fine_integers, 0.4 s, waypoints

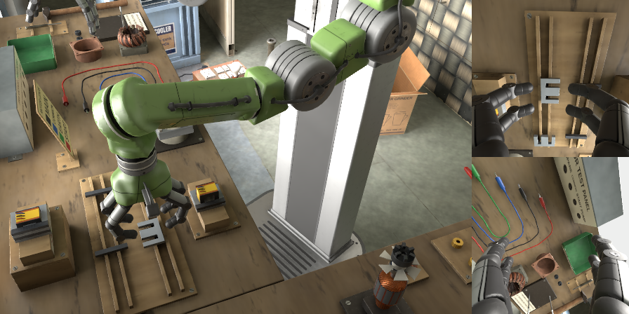R 390 -454 174, 19 -8 -98, 73 -65 20, 126, tips 18 -74 147, 18 74 147, -18 74 147, -18 -74 147. L 533 126 54, 0 0 -100, 94 -34 0, 48, tips 18 32 131, 18 -32 131, -18 -32 131, -18 32 131. Base. Camera 756 615 695, -48 -56 -68, -76 65 0
39005,-45406,17429,27162,12296,2178,12610,1842,-7383,14668,1842,7365,14673,-1842,7365,14673,-1842,-7365,14673,53330,12562,5446,25732,18008,2,4830,1842,3213,13082,1842,-3216,13077,-1842,-3202,13077,-1842,3195,13062,0,0,0

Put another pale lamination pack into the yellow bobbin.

39050,-45408,17410,27163,12297,2169,12610,1842,-7381,14668,1842,7362,14674,-1842,7362,14674,-1842,-7362,14674,53164,12424,1453,25693,18134,-46,4843,1842,3230,13106,1842,-3264,13084,-1842,-3227,13116,-1842,3220,13098,1,0,0
